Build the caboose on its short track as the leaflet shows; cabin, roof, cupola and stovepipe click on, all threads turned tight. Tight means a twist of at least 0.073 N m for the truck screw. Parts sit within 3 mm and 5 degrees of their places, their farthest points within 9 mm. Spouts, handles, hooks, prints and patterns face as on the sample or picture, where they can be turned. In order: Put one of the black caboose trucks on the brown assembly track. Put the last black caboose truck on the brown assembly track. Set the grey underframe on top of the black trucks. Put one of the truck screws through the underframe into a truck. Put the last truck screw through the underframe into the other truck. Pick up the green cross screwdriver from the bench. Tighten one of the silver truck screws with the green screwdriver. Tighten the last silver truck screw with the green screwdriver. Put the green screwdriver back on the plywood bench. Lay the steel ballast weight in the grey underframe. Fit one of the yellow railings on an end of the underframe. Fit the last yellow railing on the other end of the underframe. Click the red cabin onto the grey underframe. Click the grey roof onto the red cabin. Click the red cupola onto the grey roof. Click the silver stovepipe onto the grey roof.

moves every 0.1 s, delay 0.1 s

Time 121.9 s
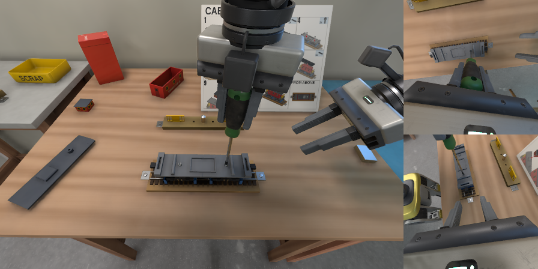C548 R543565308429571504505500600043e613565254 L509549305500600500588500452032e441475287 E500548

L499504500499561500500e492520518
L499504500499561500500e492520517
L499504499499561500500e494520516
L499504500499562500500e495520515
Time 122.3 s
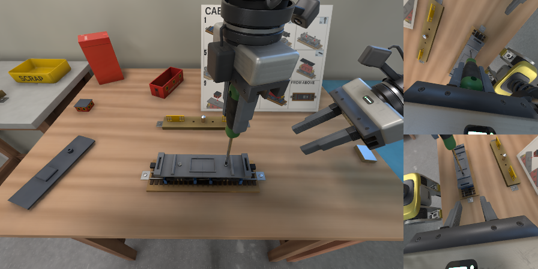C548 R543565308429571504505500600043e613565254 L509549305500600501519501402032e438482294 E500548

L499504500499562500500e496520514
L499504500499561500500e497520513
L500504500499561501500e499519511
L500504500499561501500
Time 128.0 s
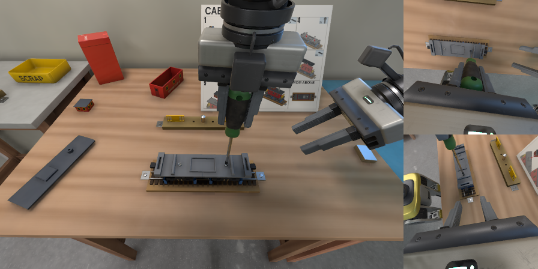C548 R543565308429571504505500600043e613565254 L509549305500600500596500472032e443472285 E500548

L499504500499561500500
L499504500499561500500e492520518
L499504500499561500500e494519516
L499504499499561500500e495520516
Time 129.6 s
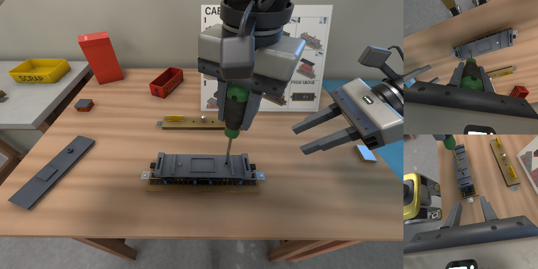C548 R543565308429571504505500600043e613565254 L509549305501600501429500571032e437502306 E500548

L498503500500535501500e501509503
L499503500500515501500
L499501501499500501500
L499498501500495502500
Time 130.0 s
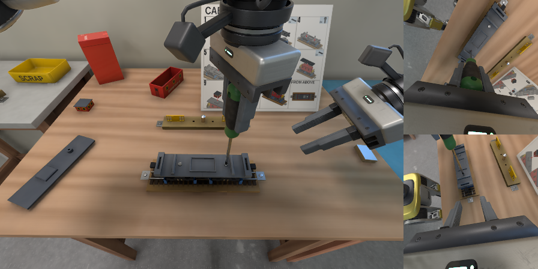C548 R543565308429571504505500600043e613565254 L509549305501600501462500593032e437504306 E500548

L499495500500495501500
L499494500500489501500
L499496500500479500500
L500498500500463500500
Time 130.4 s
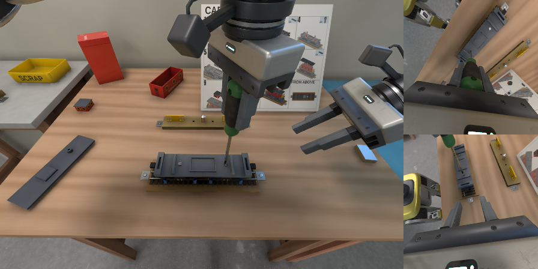C548 R543565308429571504505500600043e613565254 L509547305500600501453500588032e437502306 E500548

L499499500500449500500e498487495
L499499499500443500500
L499499499500441500500
L500499500500441500500e499484492
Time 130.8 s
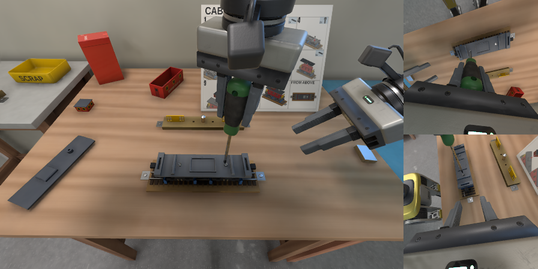C548 R543565308429571504505500600043e613565254 L508547305499600501404499530032e437497303 E500548

L500499500500441499500
L500499499500441499500
L500499499500441500500e501482489
L500499500500441500500
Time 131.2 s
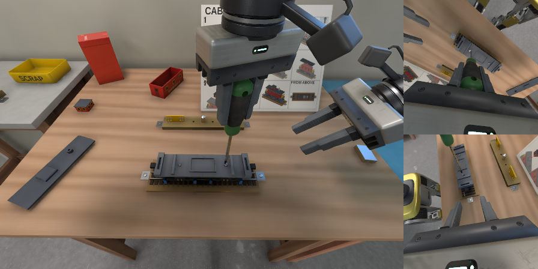C548 R543565308429571504505500600043e613565254 L508547305500600500410500455032e436492301 E500548

L500499500500441500500
L500499499500441500500e503482488
L501499499500441500500
L501499499500441500500
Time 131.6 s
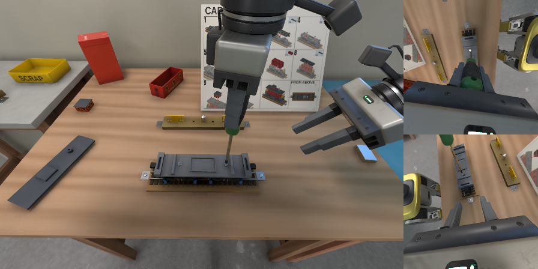C548 R543565308429571503505500600043e613565254 L508547305500600500476500403032e437484295 E500548

L500499500500440500500e506482484
L500498501500440500500
L501498500500441500500
L501499500500441500500e510482481
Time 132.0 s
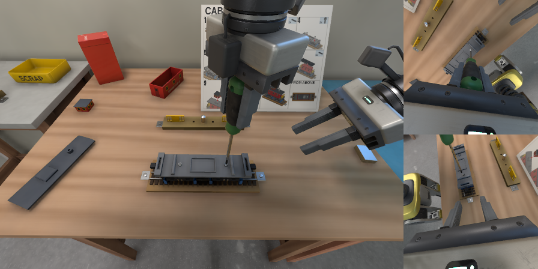C548 R543565308429571504505500600043e613565254 L509546304500600499568499427032e441475287 E500548

L500499500500441500500
L500499500500441500500
L500499500500443500500
L501499501500453500500
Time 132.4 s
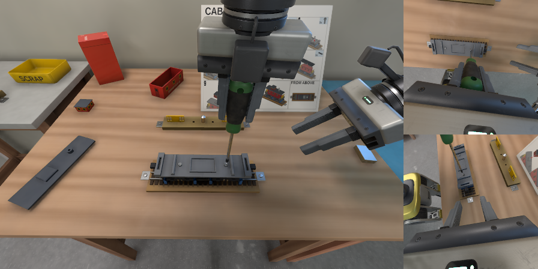C548 R543565308429571504505500600043e613565254 L509546305501600500600499494032e444469281 E500548

L500499501500466500500
L500499500500482500500e507495490
hold
hold
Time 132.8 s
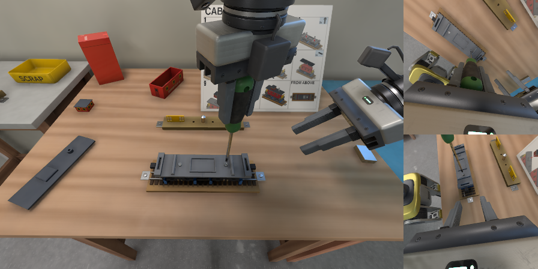C548 R543565308429571504505500600043e613565254 L509546305501600500590499544032e447466275 E500548

L500500500500500500500
hold
L500501500500499500500
L500504501500496500500
L500509501500493501500
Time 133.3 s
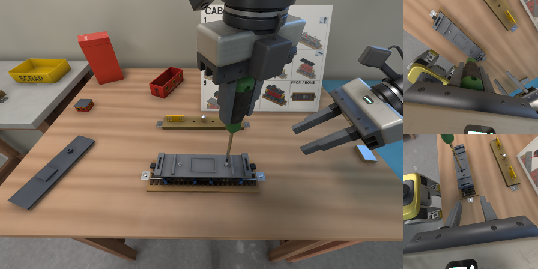C548 R543565308429571504505500600043e613565254 L509546305501600500589499546032e448465275 E500548

L500510500
L500509500500500500500
L500505500500511499500
L499503500500524500500
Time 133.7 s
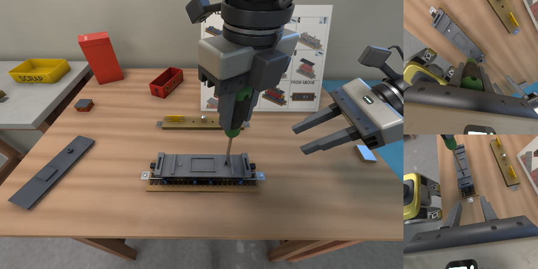C548 R543565308429571504505500600043e613565254 L509549305501600500587499549032e449466275 E500548

L500504500500540500500
L500504500500551500500
L499504500500557500500
L499504500499558500500e488516520
